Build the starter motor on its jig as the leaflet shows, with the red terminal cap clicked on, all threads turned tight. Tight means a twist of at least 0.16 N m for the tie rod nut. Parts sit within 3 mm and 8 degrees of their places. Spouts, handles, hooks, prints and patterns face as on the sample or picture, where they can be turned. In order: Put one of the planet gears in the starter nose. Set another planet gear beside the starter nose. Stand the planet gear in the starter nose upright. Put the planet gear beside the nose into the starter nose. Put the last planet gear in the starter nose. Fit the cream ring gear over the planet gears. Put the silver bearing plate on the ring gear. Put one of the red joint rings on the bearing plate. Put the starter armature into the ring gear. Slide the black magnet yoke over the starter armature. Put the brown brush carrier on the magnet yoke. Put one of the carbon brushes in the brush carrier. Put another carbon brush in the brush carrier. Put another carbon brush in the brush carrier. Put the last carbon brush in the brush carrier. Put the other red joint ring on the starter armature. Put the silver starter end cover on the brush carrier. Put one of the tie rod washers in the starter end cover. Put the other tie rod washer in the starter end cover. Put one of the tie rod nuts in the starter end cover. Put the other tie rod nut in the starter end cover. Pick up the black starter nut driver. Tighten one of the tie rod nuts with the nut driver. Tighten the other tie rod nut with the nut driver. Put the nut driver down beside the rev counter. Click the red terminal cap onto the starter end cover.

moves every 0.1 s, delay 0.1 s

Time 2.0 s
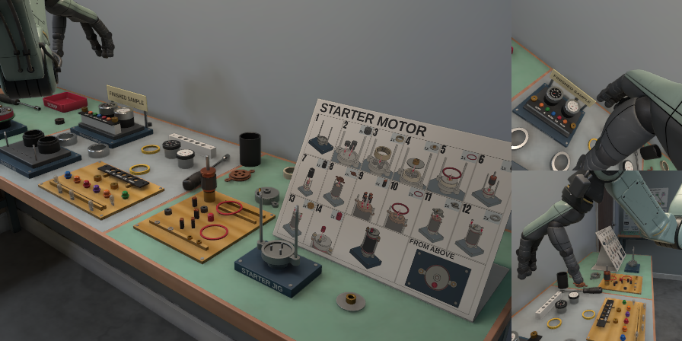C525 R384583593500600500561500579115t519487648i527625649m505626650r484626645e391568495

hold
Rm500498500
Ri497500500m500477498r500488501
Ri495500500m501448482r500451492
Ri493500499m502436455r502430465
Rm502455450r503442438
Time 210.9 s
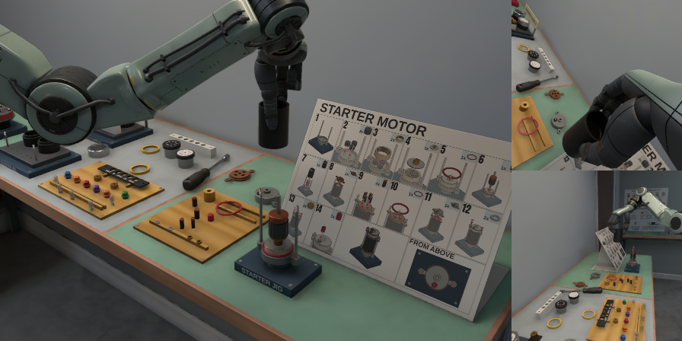C525 R507582472502598518511482598048t520519649i531586650m507587650r487551568e429565433

R501508450
R501514453500498500500
R500524465
R500534479
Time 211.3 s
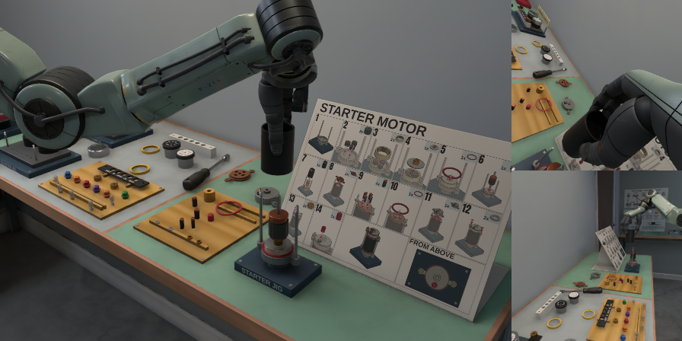C525 R508586453501598518508482598048t520519649i531586650m507587650r487551568e430563425

R500534491499499500500
R500524498
R500511500
R499503500
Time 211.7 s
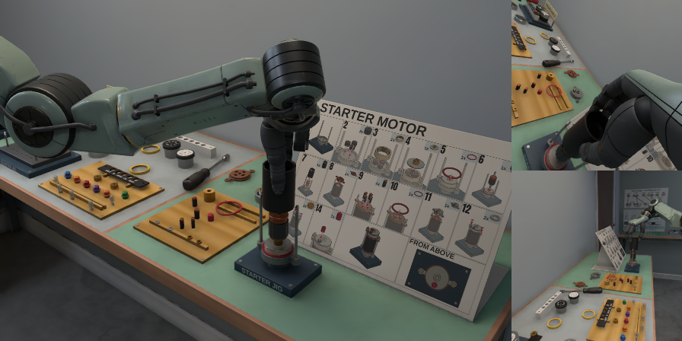C525 R508599447501598518507482598048t520519649i531586650m507587650r487551568e428565422

hold
hold
R500501502498500499500
R500504503497500499500
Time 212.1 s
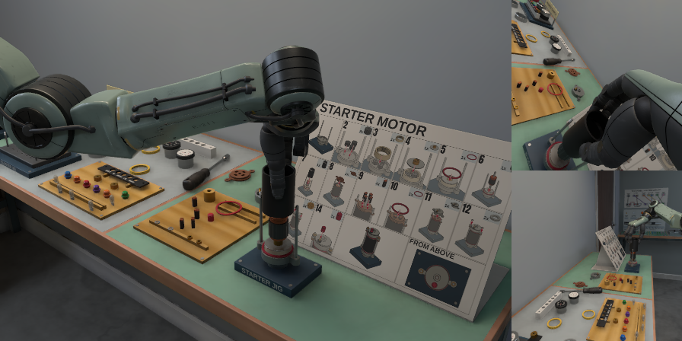C525 R508600447501598517507482598048t520519649i531586650m507587650r487551568e428565423

R499509502
R499514501499500500500
R499519500
R500521500
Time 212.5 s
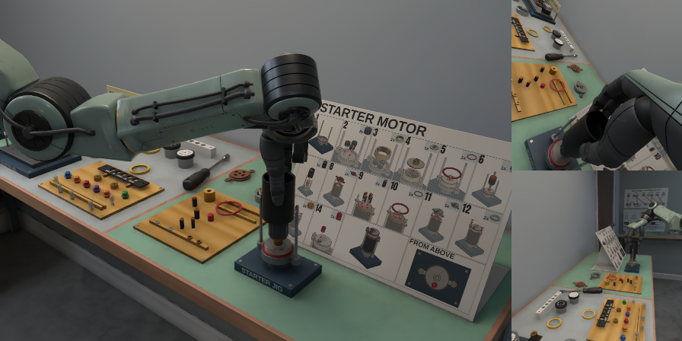C525 R508606448502599514507486599048t520519649i531586650m507587650r487551568e426567424

R500518500
R499515500
R499512500
R499509500
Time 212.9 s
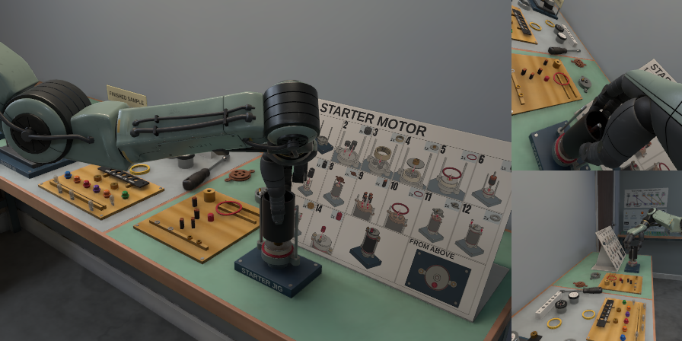C525 R508615448501599514507485599048t520519649i531586650m507587650r487551568e426568424

R500504500
hold
hold
hold
